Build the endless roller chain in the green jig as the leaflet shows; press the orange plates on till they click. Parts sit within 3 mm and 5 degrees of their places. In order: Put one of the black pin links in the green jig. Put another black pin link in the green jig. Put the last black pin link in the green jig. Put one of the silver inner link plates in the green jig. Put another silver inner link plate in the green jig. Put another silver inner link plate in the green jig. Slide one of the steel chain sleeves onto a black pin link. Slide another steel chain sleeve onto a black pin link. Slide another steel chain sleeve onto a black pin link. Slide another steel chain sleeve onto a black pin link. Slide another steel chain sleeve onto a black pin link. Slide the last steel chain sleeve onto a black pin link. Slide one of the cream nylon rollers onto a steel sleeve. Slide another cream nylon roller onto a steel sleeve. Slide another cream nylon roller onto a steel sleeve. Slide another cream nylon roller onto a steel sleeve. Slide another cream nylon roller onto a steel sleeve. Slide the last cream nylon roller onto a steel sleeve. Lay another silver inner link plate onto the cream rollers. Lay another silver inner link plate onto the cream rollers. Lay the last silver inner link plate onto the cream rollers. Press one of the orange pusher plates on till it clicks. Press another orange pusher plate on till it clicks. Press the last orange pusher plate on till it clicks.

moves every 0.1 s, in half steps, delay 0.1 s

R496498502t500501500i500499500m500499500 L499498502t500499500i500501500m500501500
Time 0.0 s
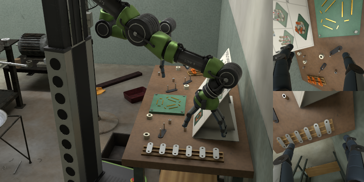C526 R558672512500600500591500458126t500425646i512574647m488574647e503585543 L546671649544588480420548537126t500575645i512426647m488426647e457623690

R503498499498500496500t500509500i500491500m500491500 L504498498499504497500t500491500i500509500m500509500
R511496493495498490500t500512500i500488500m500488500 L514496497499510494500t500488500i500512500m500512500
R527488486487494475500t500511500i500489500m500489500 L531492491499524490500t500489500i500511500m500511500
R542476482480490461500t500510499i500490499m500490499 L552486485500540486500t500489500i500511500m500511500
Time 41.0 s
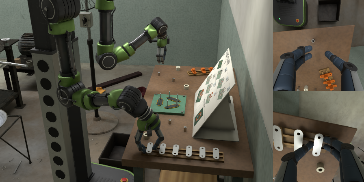C526 R507700523500600500400500491024t500479646i512519647m488519647e425663575 L534682719500600500536500593033t500526645i512475647m488475647e455663676

R499500502500502500500t500499500i500500499m500493500
Ri500500499m500493499
Rm500492499
Rt500502500i500499500m500497499
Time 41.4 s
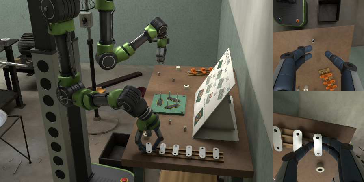C526 R507700523500600500400500492022t500478646i512519647m488515648e425663575 L534682719500600500536500593033t500526645i512475647m488475647e455663676

Rt500505498i500497499m500495498
Rt500508497i500494498m500493497
Rt500509497i500493498m500491497
R500498500m500491497
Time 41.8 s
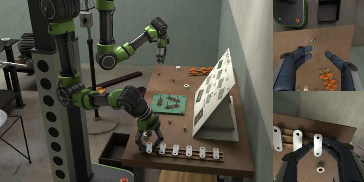C526 R507700523500600500400500492019t500481645i512518646m488515647e425663575 L534682719500600500536500593033t500526645i512475647m488475647e455663676

R500488500
R501474503
R503456518500496500500
R505446536500490500500
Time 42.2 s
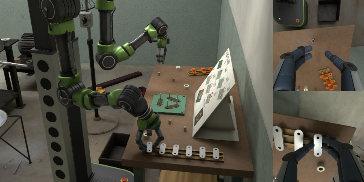C526 R507698523500600500400500492018t500481645i512517646m488514647e425663575 L535682719500600500536500593033t500526645i512475647m488475647e455663676

R514450568500480500500
R522464597500474500500
R527478619500470500500
R530488630500466500500
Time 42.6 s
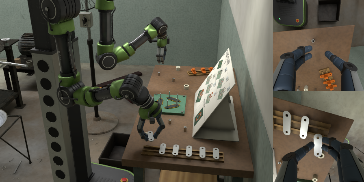C526 R510690535500600499402500481018t500481645i512517646m488514647e424663576 L534682719500600500536500593033t500526645i512475647m488475647e455663676

R529492634501464498500
R529492634501462498500
R530492632503462499500
R530492632503462499500
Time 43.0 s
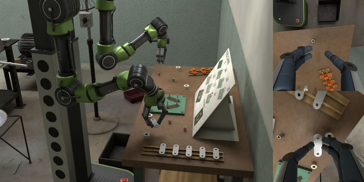C526 R516689558500600499408500460018t500481645i512517646m488514647e423663576 L534682719500600500536500593033t500526645i512475647m488475647e455663676

R532492633503462499500
R531492635502462501500
R529492634502462501500
R530492632503464499500
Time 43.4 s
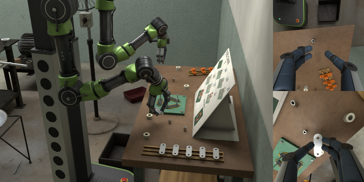C526 R521688581500600499419499441018t500481645i512517646m488514647e428663576 L535682719500600500536500593033t500526645i512475647m488475647e455663676

R529494627503466499500
R528494621501470498500
R524498605501474498500
R519504583501480498500
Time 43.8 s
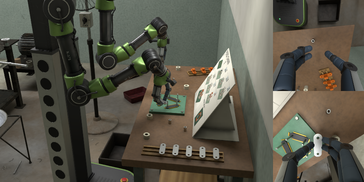C526 R526687602500600499433499426018t500481645i512517646m488514647e436663578 L535682719500600500536500593033t500526645i512475647m488475647e455663676

R510510551503488499500
R506514525
R500512507502498501500
hold
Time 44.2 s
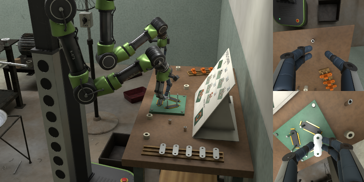C526 R529689611500600500438500422018t500481645i512517646m488514647e439662579 L535682719500600500536500593033t500526645i512475647m488475647e455663676

hold
hold
R498500499501498498500
R499500494501494498500
R498500492501490498500
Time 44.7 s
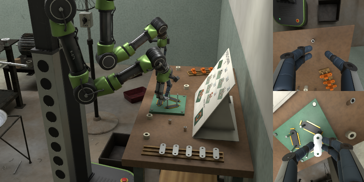C526 R529689611500600500439500421018t500481645i512517646m488514647e438662579 L535682719500600500536500593033t500526645i512475647m488475647e455663676

R498500492
R499502494
R498506496500498500500
R498510499
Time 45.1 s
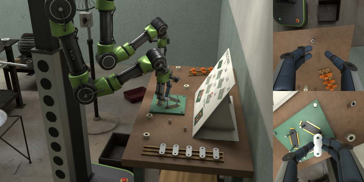C526 R529690610500600500442501418018t500481645i512517646m488514647e438662579 L535682719500600500536500593033t500526645i512475647m488475647e455663676

R497510501
R497510501
R497510501
R498512499
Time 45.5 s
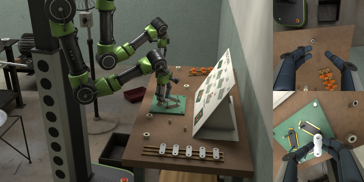C526 R529692610500600500442500418018t500481645i512517646m488514647e438662579 L535682719500600500536500593033t500526645i512475647m488475647e455663676

R498512499
R498512499
R498512499
R498510499
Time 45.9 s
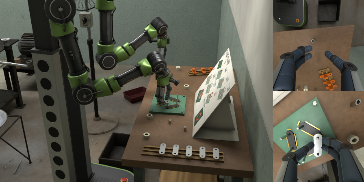C526 R529694610500600500442500418018t500481645i512517646m488514647e437663579 L535682719500600500536500593033t500526645i512475647m488475647e455663676

R498510499
R497510501
R497512501
R496512500
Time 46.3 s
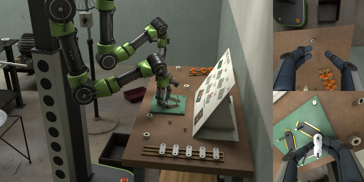C526 R529696610500600500442500418018t500481645i512517646m488514647e437663579 L535682719500600500536500593033t500526645i512475647m488475647e455663676

R497512498
R497510498
R498508499
hold
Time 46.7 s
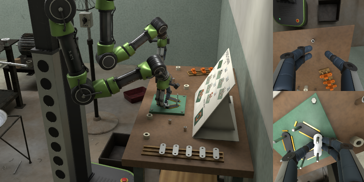C526 R529698610500600500442500418018t500481645i512517646m488514647e436663579 L534682719500600500536500593033t500526645i512475647m488475647e455663676

R497498501
hold
hold
hold
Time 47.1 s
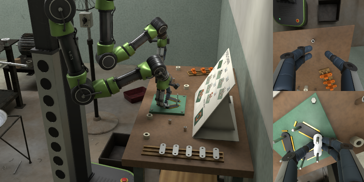C526 R529698610500600500442500418018t500481645i512517646m488514647e436663579 L535682719500600500536500593033t500526645i512475647m488475647e455663676

hold
hold
R498498499t500503499i500497499m500496498
Rt500500501i500499500m500499500
Rt500499500i500502500m500502500
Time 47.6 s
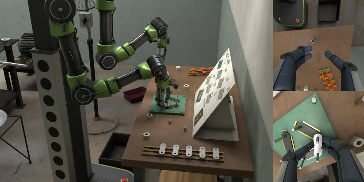C526 R529698610500600500442500418019t500480645i512517646m488514647e436663579 L534682719500600500536500593033t500526645i512475647m488475647e455663676

Rt500498500i500503500m500503500
Rt500497499i500505500m500504500
R498496499t500494500i500505500m500509500
R498484499t500497500i500504500
